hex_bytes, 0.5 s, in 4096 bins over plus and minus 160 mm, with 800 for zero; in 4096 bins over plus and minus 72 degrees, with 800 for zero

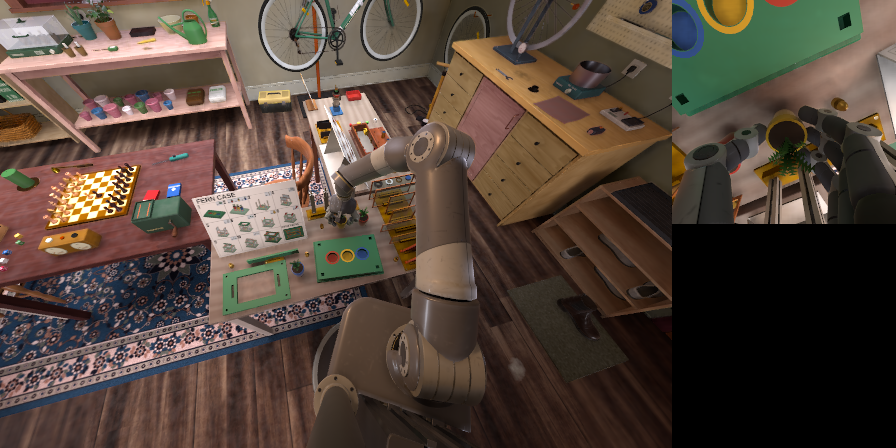R 29 881 563, -2 100 1, -95 -2 31, 48, tips 0 -34 175, 30 27 177, 0 37 179, -30 27 177. Base. Head 16 58. Camera 946, 0 85 52, 100 0 0

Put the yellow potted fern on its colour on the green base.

BDD6206207FF7FE83FC8B8007E180C800800800800816808800800800800800800800800
